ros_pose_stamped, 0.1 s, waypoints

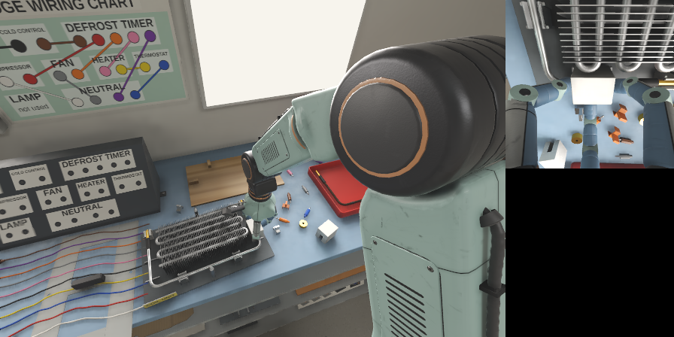R 400 57 45, 1 2 -100, 90 -43 0, 37, tips 0 -30 146, 27 23 146, -12 8 141. Base. Camera 52 184 633, 69 -22 -69, -30 -95 0
pose: {position: {x: 0.3999, y: 0.0569, z: 0.0454}, orientation: {x: -0.845, y: -0.535, z: -0.008, w: 0.006}}
gripper: {position: 0.0370}
thumb: {thumb_x: 0.0000, thumb_y: -0.0300, thumb_z: 0.1456}
index: {index_x: 0.0272, index_y: 0.0225, index_z: 0.1458}
middle: {middle_x: -0.0118, middle_y: 0.0078, middle_z: 0.1412}
base: {forward: 0.0000, left: 0.0000, turn_left: 0.000}

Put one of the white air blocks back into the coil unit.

pose: {position: {x: 0.4005, y: 0.0588, z: 0.0505}, orientation: {x: -0.847, y: -0.532, z: -0.003, w: 0.001}}
gripper: {position: 0.0224}
thumb: {thumb_x: 0.0000, thumb_y: -0.0052, thumb_z: 0.1357}
index: {index_x: -0.0021, index_y: -0.0007, index_z: 0.1302}
middle: {middle_x: 0.0039, middle_y: -0.0022, middle_z: 0.1311}
base: {forward: 0.0001, left: 0.0003, turn_left: 0.000}
